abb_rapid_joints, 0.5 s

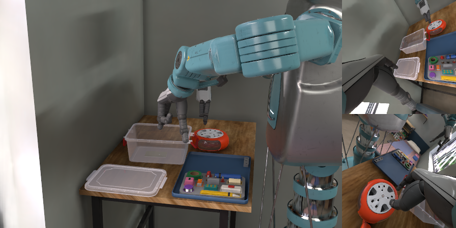R joints 21 49 -21 108 83 -87 -65, 364 -262 105, -2 -6 -100, -9 99 -6, 18, tips 15 23 124, 16 69 125, 6 44 73. L joints 113 72 -122 134 68 -40 25, 394 213 221, 0 0 -100, -71 71 0, 71, tips 15 12 123, 15 -104 124, 6 -44 74. Torso joints 322. Base. Camera 192 1244 598, 19 -94 -30, -98 -20 1
T_ROB_R: MoveAbsJ [20.7,49.0,-21.1,107.9,82.7,-87.0,-65.0], vmax, fine, tool0;
T_ROB_R: g_MoveTo 18.3;
T_ROB_R: Set_thumb [15.5,22.9,123.8];
T_ROB_R: Set_index [15.5,68.7,124.7];
T_ROB_R: Set_middle [6.3,43.7,73.0];
T_ROB_L: MoveAbsJ [113.4,71.8,-121.7,133.6,68.0,-40.1,24.8], vmax, fine, tool0;
T_ROB_L: g_MoveTo 71.4;
T_ROB_L: Set_thumb [15.0,12.3,122.7];
T_ROB_L: Set_index [15.5,-104.1,124.3];
T_ROB_L: Set_middle [6.0,-44.0,74.3];
Set_torso [322.3];
Set_base [0.0,0.0,0.0];

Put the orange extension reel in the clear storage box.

T_ROB_R: MoveAbsJ [23.7,47.1,-24.3,100.8,87.4,-91.9,-82.7], vmax, fine, tool0;
T_ROB_R: g_MoveTo 25.5;
T_ROB_R: Set_thumb [15.0,18.0,124.4];
T_ROB_R: Set_index [14.6,74.3,125.2];
T_ROB_R: Set_middle [6.2,43.4,74.5];
T_ROB_L: MoveAbsJ [113.4,71.8,-121.7,133.5,68.1,-40.1,24.8], vmax, fine, tool0;
T_ROB_L: g_MoveTo 71.8;
T_ROB_L: Set_thumb [15.0,12.2,122.8];
T_ROB_L: Set_index [15.2,-106.6,123.8];
T_ROB_L: Set_middle [6.2,-44.1,74.2];
Set_base [-0.1,0.0,0.0];
